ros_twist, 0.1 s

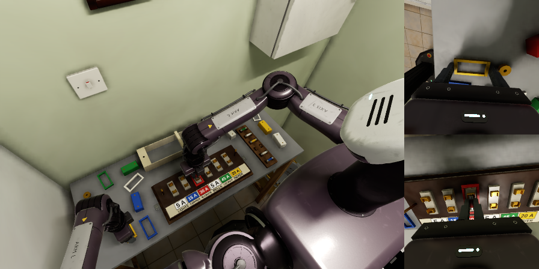R 405 123 910, 0 0 -100, 0 -100 0, 9. L 357 450 864, 0 0 -100, 99 13 0, 81. Base. Camera 83 298 1734, 48 -30 -82, -51 -86 2

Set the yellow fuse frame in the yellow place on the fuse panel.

right_twist: {linear: {x: -0.002, y: -0.001, z: -0.019}, angular: {x: 0.00, y: 0.00, z: 0.00}}
right_gripper: {position: 0.020}
left_twist: {linear: {x: -0.002, y: -0.006, z: 0.051}, angular: {x: 0.00, y: 0.00, z: 0.00}}
left_gripper: {position: 0.076}
cmd_vel: {linear: {x: 0.000, y: 0.000}, angular: {z: 0.00}}
